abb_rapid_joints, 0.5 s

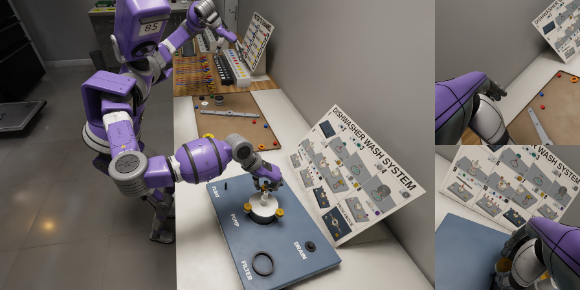R joints 105 65 -76 96 67 -59 29, 591 -322 105, 0 0 -100, 100 9 0, 27, tips 15 25 125, 23 67 126, 7 67 125, -10 40 66. L joints 144 69 -73 126 90 -97 56, 419 238 333, 0 0 -100, -100 0 0, 96, tips 15 12 123, 21 -106 124, 4 -106 125, -13 -107 122. Torso joints 409. Base. Camera 482 -821 730, -8 74 -66, 99 10 -1
T_ROB_R: MoveAbsJ [104.6,65.3,-76.3,95.9,67.5,-58.7,29.0], vmax, fine, tool0;
T_ROB_R: g_MoveTo 26.7;
T_ROB_R: Set_thumb [14.9,25.3,124.8];
T_ROB_R: Set_index [23.3,67.2,125.5];
T_ROB_R: Set_middle [6.7,66.9,125.4];
T_ROB_R: Set_ring [-9.8,40.4,65.8];
T_ROB_L: MoveAbsJ [143.7,69.1,-73.5,125.8,90.4,-97.3,56.1], vmax, fine, tool0;
T_ROB_L: g_MoveTo 96.0;
T_ROB_L: Set_thumb [15.1,12.0,123.1];
T_ROB_L: Set_index [21.1,-105.7,124.2];
T_ROB_L: Set_middle [4.0,-106.2,125.3];
T_ROB_L: Set_ring [-12.5,-106.9,121.6];
Set_torso [409.4];
Set_base [0.0,0.0,0.0];

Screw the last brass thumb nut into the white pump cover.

T_ROB_R: g_MoveTo 3.7;
T_ROB_R: Set_thumb [16.0,41.4,121.0];
T_ROB_R: Set_index [23.1,58.0,123.9];
T_ROB_R: Set_middle [5.8,58.2,123.0];
T_ROB_R: Set_ring [-9.8,40.4,65.4];
